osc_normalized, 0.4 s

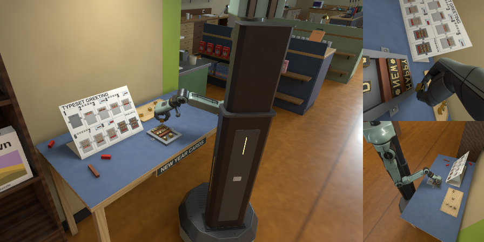R 217 404 66, 41 -5 -91, 23 97 4, 8, tips 20 38 148, 21 77 150, 8 54 76, -13 52 68. Base. Camera -1082 460 835, 85 -12 -51, -11 -99 4

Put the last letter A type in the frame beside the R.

[-0.363, -0.197, 0.001, 0.006, 0.005, -0.540, 1.00, 0.000, 0.000, 0.000, 0.000, 0.000, 0.000, 0.000, 0.000, 0.000, 0.000, 0.000, 0.000, 0.000, 0.000, 0.000]
